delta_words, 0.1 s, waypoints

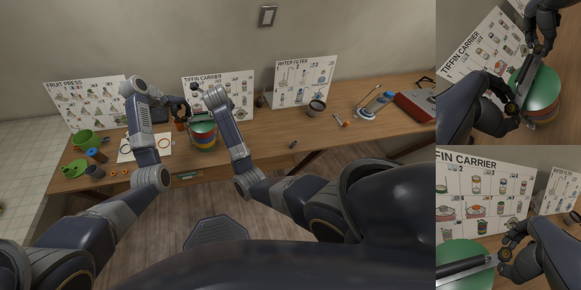R 1 502 495, -19 98 12, 52 0 85, 30, tips 13 24 124, 24 69 126, 6 67 125, -10 40 63, -21 39 57. L -157 501 469, 19 98 -12, -56 0 -83, 29, tips 17 -26 124, 24 -69 125, 6 -70 125, -10 -40 60, -21 -40 54. Base. Camera 744, 0 84 54, 100 0 0

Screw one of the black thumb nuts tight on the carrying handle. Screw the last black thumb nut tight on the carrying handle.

R right 0 ccw 26 open 5t502498500i500503500m500504500r500500503l500500503 L left 1 ccw 26 close 1t500499500i500500500m500500500r500500500l500500500 B500501500
